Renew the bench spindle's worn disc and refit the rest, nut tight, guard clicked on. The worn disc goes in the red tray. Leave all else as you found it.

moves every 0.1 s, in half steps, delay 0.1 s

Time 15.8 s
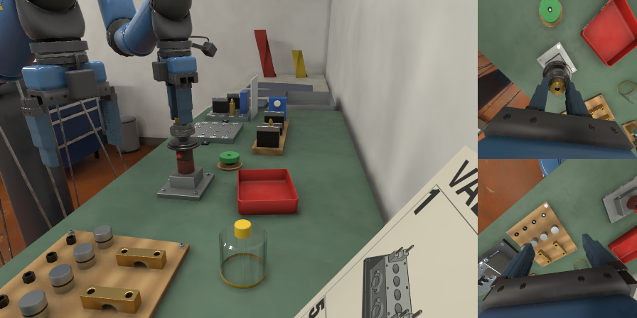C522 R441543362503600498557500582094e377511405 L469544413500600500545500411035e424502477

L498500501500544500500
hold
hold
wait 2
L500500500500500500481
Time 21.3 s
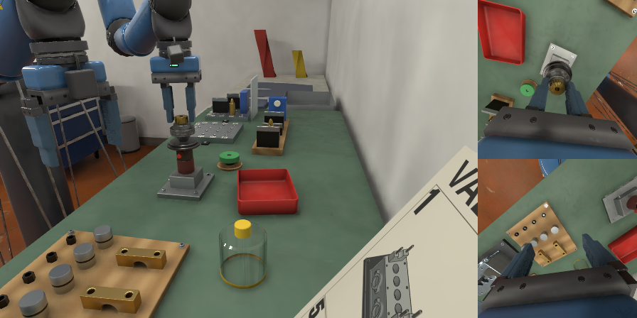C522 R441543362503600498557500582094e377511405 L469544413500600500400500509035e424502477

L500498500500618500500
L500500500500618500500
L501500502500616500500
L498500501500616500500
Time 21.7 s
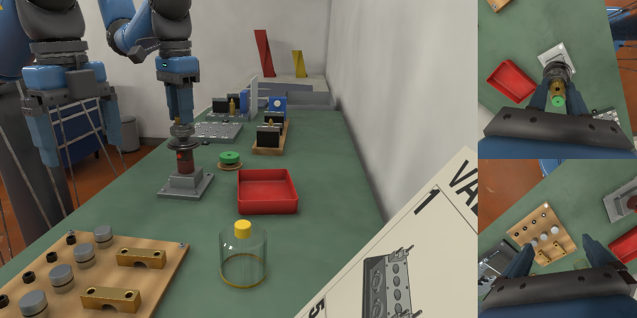C522 R441543362503600498557500582094e377511405 L469544413500600500445500584035e424502477

L500500500500616500500
L500500500502618499500
L500498500502618499500
L500498500500616500500
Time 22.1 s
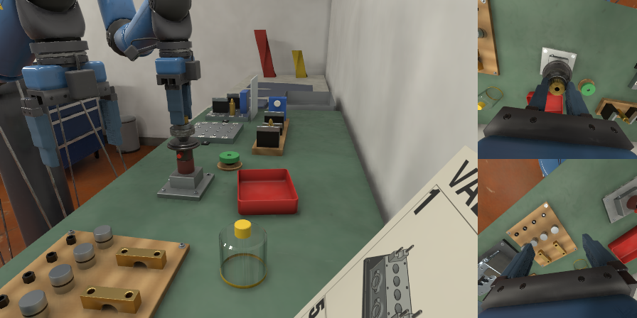C522 R441543362503600498557500582094e377511405 L469545414500600500531500595035e423502477

L500500500501616502500
L500500500502616499500
L500500500500616500500
L498500501500616500500
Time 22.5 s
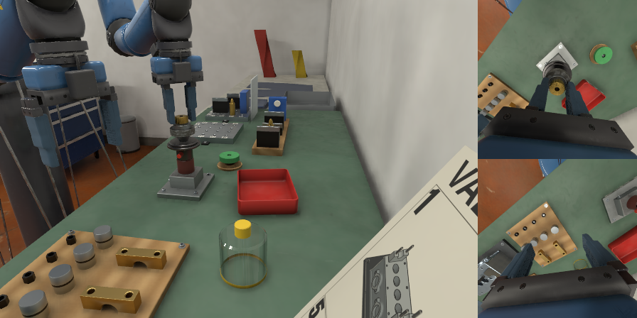C522 R441543362503600498557500582094e377511405 L469544413500600500594500535035e424502477

L500498500500618500500
L500498500502618499500
L500500500502616499500
L498500501500616500500
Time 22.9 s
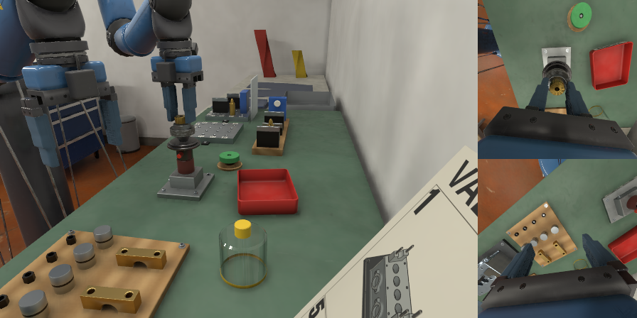C522 R441543362503600498557500582094e377511405 L469544413500600500586500448035e424502477

L500500500500616500500
L500500500500590500500
L500500500500542500500
L500498500500510500500
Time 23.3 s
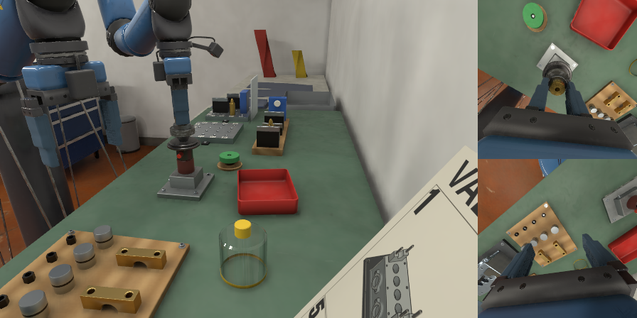C522 R441543362503600498557500582094e377511405 L469545413500600500521500402035e424502477

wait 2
L498500501500500500481
hold
L500500500
hold
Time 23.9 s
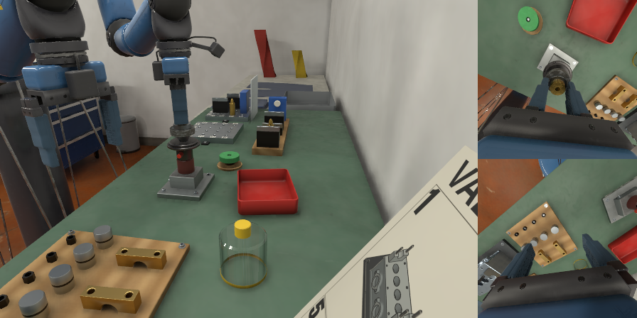C522 R441543362503600498557500582094e377511405 L469544414500600500516500401035e423502477

hold
hold
L500500500500472500500
L500500500500424500500
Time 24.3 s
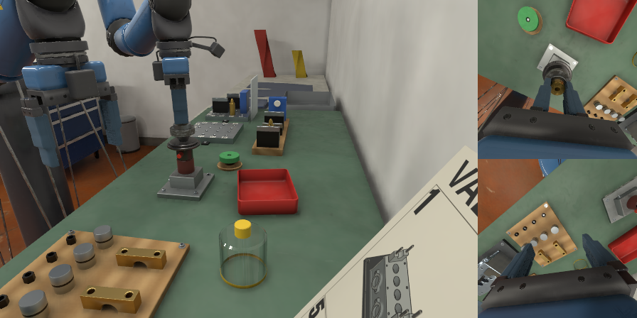C522 R441543362503600498557500582094e377511405 L469544413500600500519500402027e424502477

L500500500500394500500
L500500500500386500500
L500500500500384500500
L500500500500382500500
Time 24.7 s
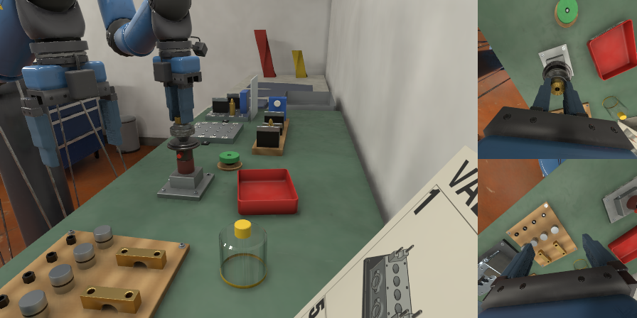C522 R441543362503600498557500582094e377511405 L469544413500600500584500445027e424502477

L500500500500384500500
L500500500500384500500
L500500500500382500500
L500500500499382498500
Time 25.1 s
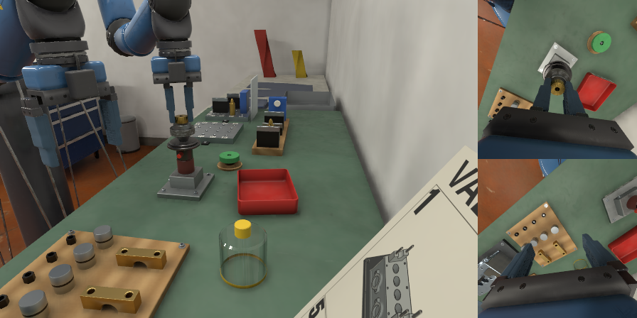C522 R441543362503600498557500582094e377511405 L469544413500600500595500531027e424502477

L500500500499384498500
L500500500500384500500
L500500500500382500500
L500500500499384498500
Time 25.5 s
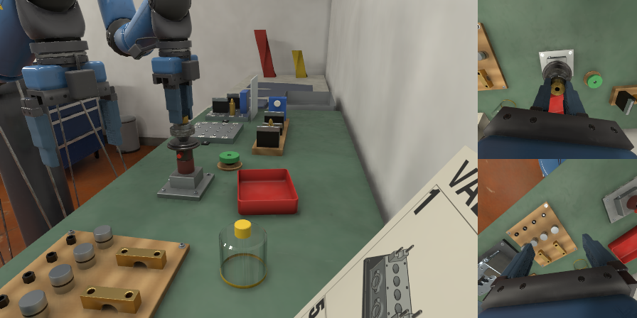C522 R441543362503600498557500582094e377511405 L469544413500600500535500594027e424502477

L500500500500384500500
L500500500500384500500
L500500500499382498500
L500500500499382498500
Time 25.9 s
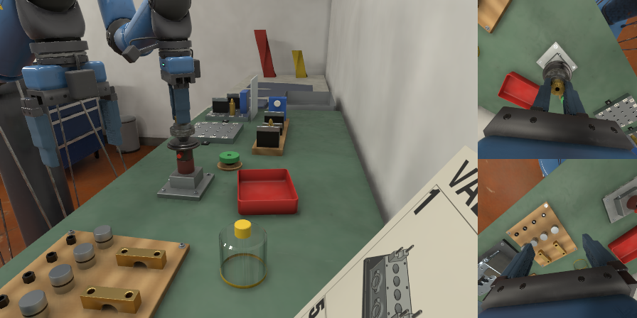C522 R441543362503600498557500582094e377511405 L469544413500600500448500586027e424502477

L500500500500384500500
L500500500499384498500
L500500500499382498500
L500500500500382500500
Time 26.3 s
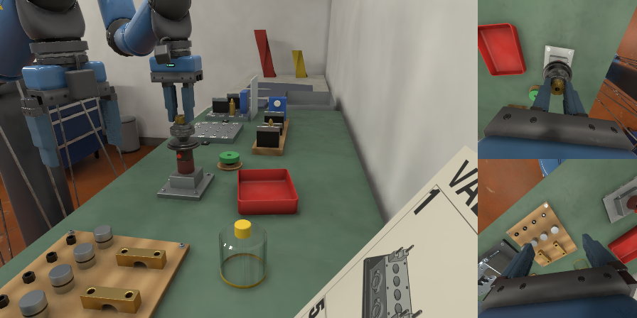C522 R441543362503600498557500582094e377511405 L469544413500600500401500513027e424502477

L500500500499410498500
L500500500499458498500
hold
hold
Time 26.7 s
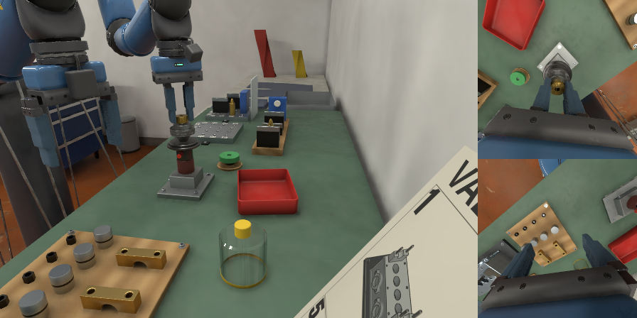C522 R441543362503600498557500582094e377511405 L469544413500600500408500461027e424502477

L498500501500500500514
L498500501500500500508
hold
hold
L500498500500510500500
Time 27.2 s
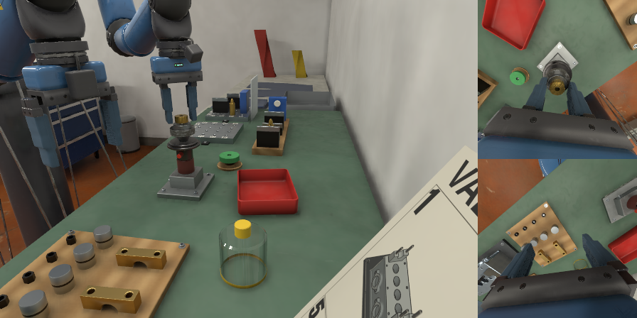C522 R441543362503600498557500582094e377511405 L469544413500600500408500461037e424502477

L500498500500550500500
L500500500500594500500
L500500500500612500500
L500500500500616500500
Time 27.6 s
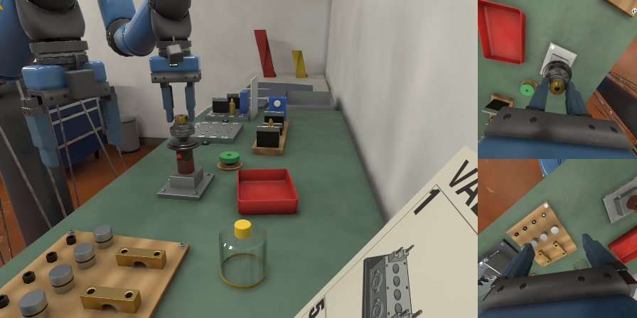C522 R441543362503600498557500582094e377511405 L469544413500600500400500509035e424502477

L500500500500618500500
L500500500500616500500
L500498500500616500500
L500498500500618500500
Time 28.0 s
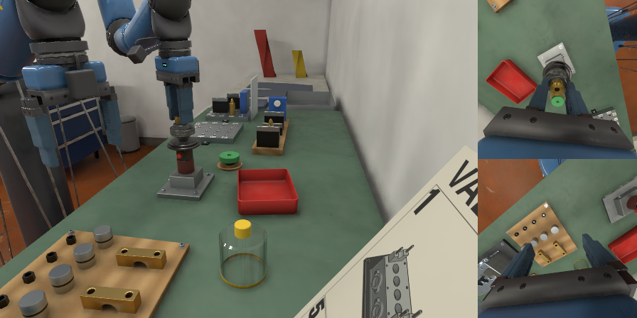C522 R441543362503600498557500582094e377511405 L469544413500600500445500583035e424502477

L500500500502616499500
L500500500502616499500
L500500500501618502500
L500500500501616502500
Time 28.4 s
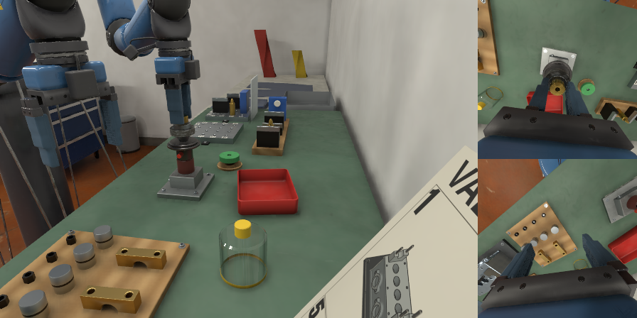C522 R441543362503600498557500582094e377511405 L469544413500600500531500595035e423502477

L500498500500616500500
L498498501500616500500
L500500503500616500500
L500500500500618500500
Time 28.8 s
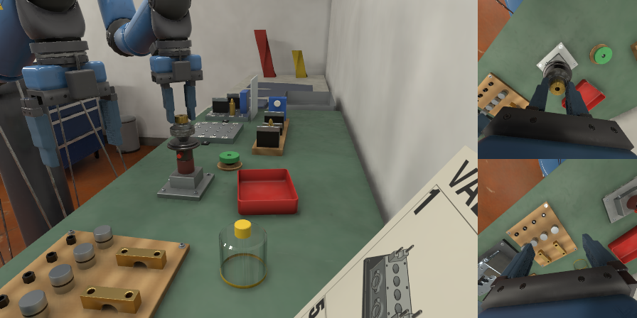C522 R441543362503600498557500582094e377511405 L469544413500600500594500535035e424502477

L500500500500618500500
L500500500500616500500
L500500500502616499500
L500498500502616499500
